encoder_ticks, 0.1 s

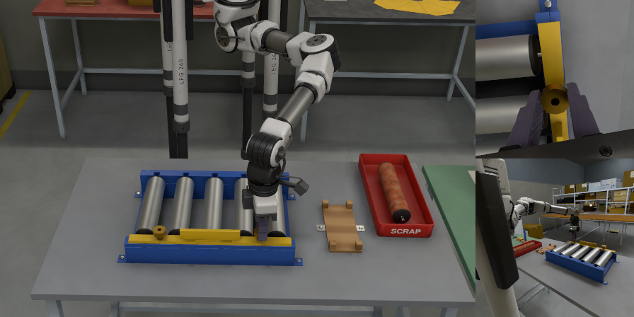R joints -27 101 106 75 75 77 -127, 849 -96 99, 0 0 -100, 99 -14 0, 27. Torso joints 655. Base. Camera 1815 -417 989, -80 22 -56, 25 97 1
1746,3193,3257,2897,2904,2929,602,27,655,0,0,2048

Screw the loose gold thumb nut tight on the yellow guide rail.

1742,3180,3238,2900,2924,2942,931,0,655,0,0,2048
